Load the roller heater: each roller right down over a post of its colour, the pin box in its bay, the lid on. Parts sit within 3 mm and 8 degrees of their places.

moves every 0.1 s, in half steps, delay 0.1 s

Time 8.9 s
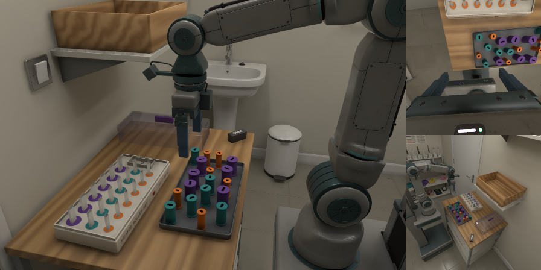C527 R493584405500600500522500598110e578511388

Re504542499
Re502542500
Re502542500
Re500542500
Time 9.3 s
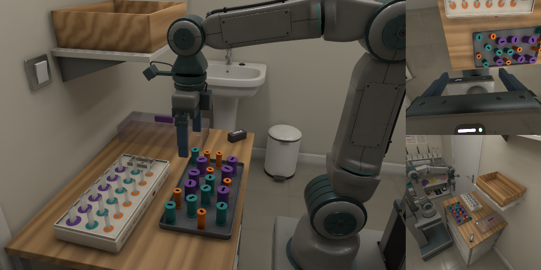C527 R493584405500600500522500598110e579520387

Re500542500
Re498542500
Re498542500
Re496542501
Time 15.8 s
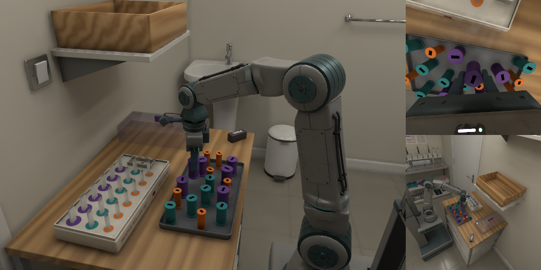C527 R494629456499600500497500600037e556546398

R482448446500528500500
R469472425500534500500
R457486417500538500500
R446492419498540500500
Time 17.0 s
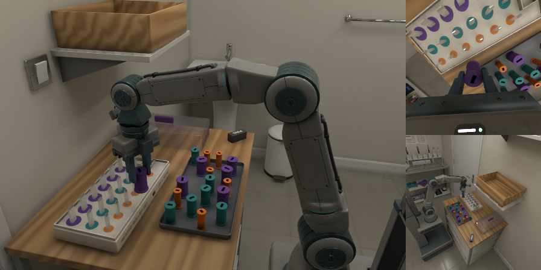C527 R457618418500600500568500573037e543549393

R406494468500538500500
R406494472500540500500
R405496474500540502500
R405498476500538502500
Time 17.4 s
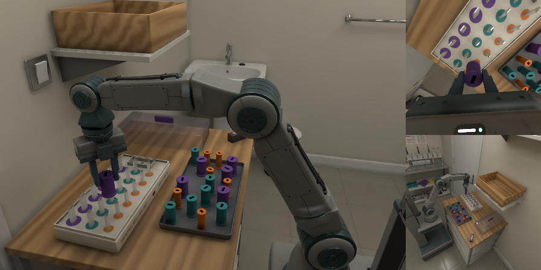C527 R437616411500600500586500551037e526557392

R410502479500538502500
R419508485500540500500
R439512491500536500500
R460518495500530502500
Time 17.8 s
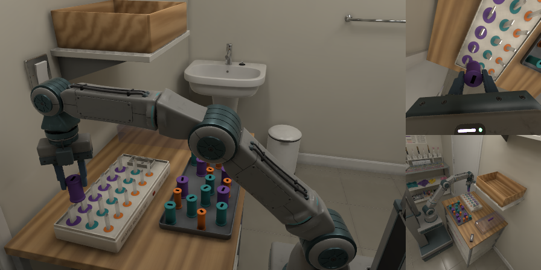C527 R420617407500600500597500525037e507572391

R480516496500520502500
hold
hold
hold
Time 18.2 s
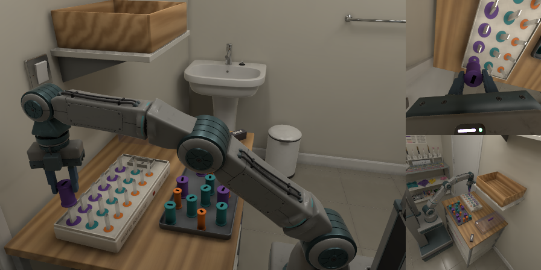C527 R416620406499600500599501513037e501578392

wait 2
R502504498
R503508494
R503514494500498500500
R502522498
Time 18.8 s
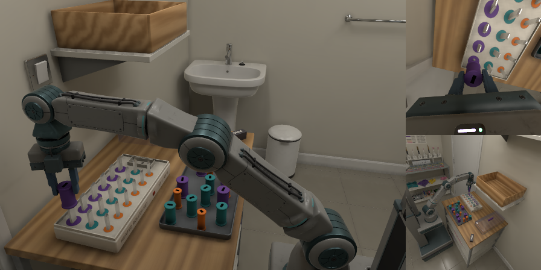C527 R416621405499600500599501514037e502577391

R502530500
R500538500
R500542500
R500540500
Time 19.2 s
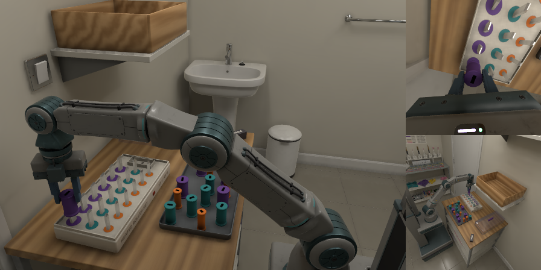C527 R416628405499600500599501514037e503576390

R500532500
R500522500
R500512500
hold
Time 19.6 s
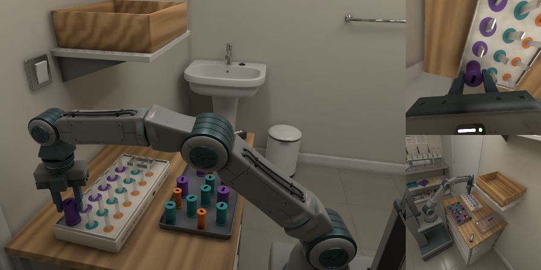C527 R416634405499600500599501514037e503576390

hold
R500502500500500500510
R500498500500500500509
R500478500
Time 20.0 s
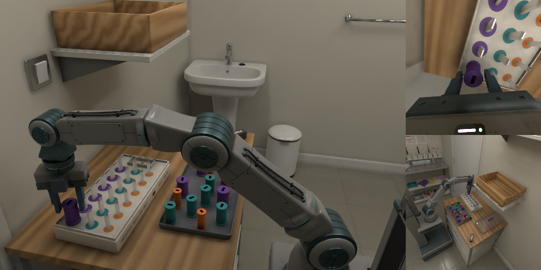C527 R416634405499600500599501514047e503575390

R500454502
R503430507
R512420514
R533438541500504500500
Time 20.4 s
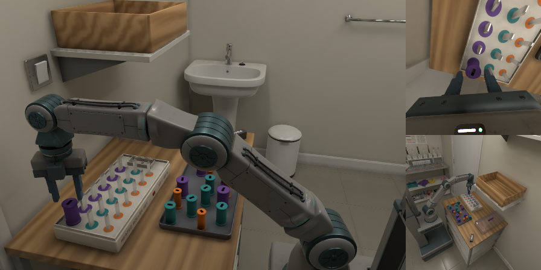C527 R417623406499600500599501514046e503576391

R557468568500506500500
R573494579500510500500
R582512574500510500500
R587522565500510500500
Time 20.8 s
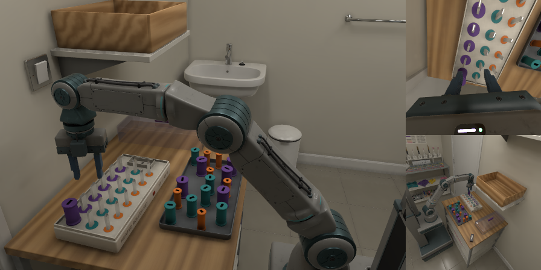C527 R429618420499600500600501509046e512568394

R593526560500512498500
R594526554500512498500
R595526548500510500500
R599526545500510500500
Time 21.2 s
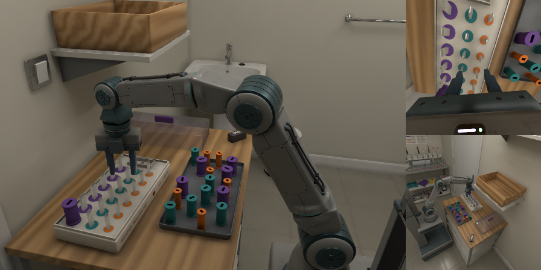C527 R448624432499600500600501501046e526557396

R602526542500512500500
R601528537500512498500
R601526535500512498500
R590524529500510498500
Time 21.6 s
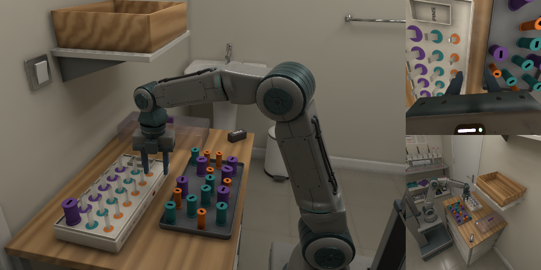C527 R469629441499600500600501492046e541550396

R577522523500510500500
R556520517500510500500
R537516511500508500500
R517508505
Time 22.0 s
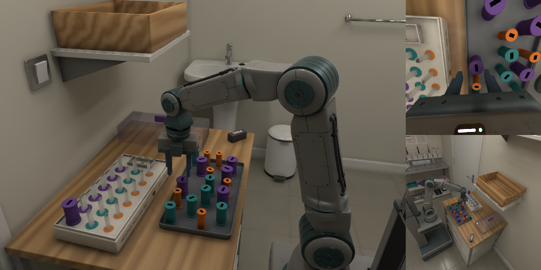C527 R484634446499600500599501485046e551547396

R506502501
hold
hold
R500512500500500498500
R500524500
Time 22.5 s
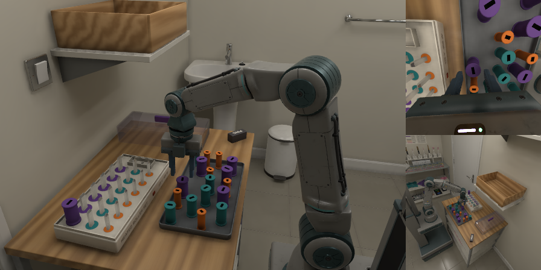C527 R485635446499600500599501484046e552547396

R500536502
R500540500
R500534500
R500520500
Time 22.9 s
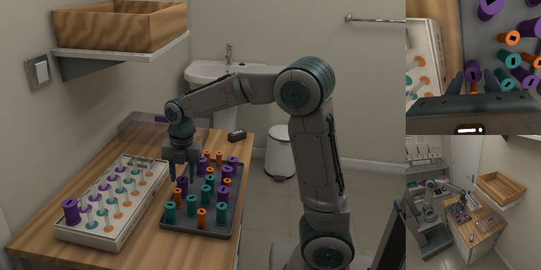C527 R485641446500600500599500484046e549548397

R500508500
hold
hold
R500500500500500500487
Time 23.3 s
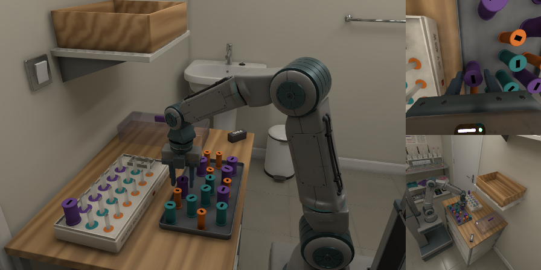C527 R485644446500600500599500484046e548548397

hold
hold
hold
R500496500
R500478500500500500494
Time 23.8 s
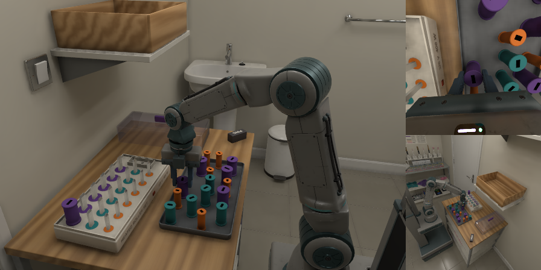C527 R485644446500600500599500484037e548548397

R500454500
R500428500
R496414497
R479416480500502500500
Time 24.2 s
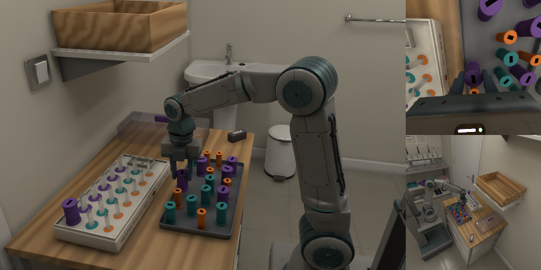C527 R485635446500600500599500484037e551547396

R457430459500504500500
R435450445500506500500
R423468443500506500500
R415482445498506500500
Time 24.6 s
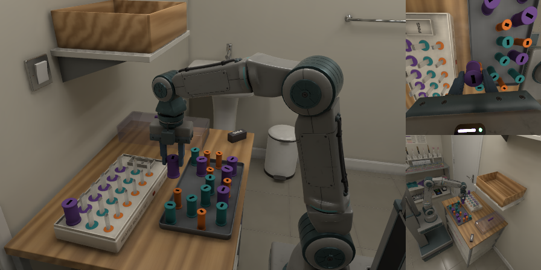C527 R477620439499600501598501481037e552547394

R408490450498508500500
R404494458500508500500
R403494462500508502500
R401494465500506502500e418540491
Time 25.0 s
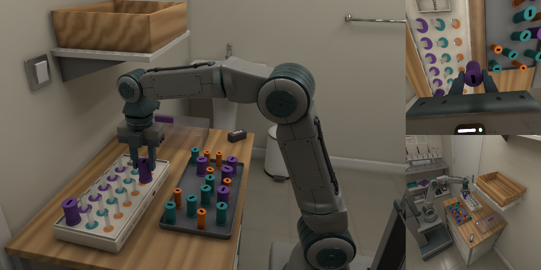C527 R458617428500600500597500476037e538551393

R400494471500506500500
R397496473500508500500
R400500477500508502500
R412506483500506502500
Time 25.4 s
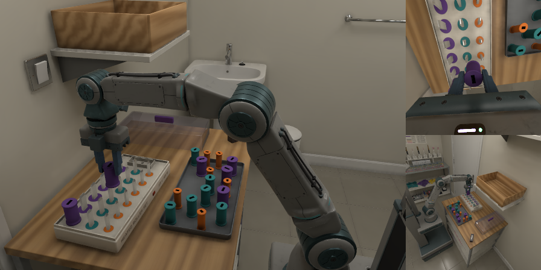C527 R437616421500600500596500471037e520561392

R425510488500506502500
R449516492500506500500
R469518494500506500500
R486512497
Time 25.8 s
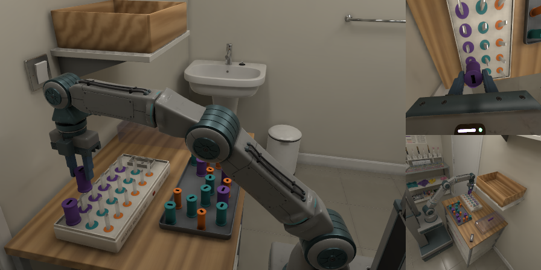C527 R421618418500600500594500467037e505574395

hold
hold
hold
R502504500
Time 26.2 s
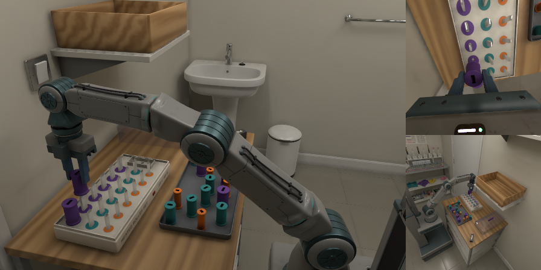C527 R420620418500600500594500465037e503576395

R502508498502498502500
R500514498
R500520498500500500500
R500532502
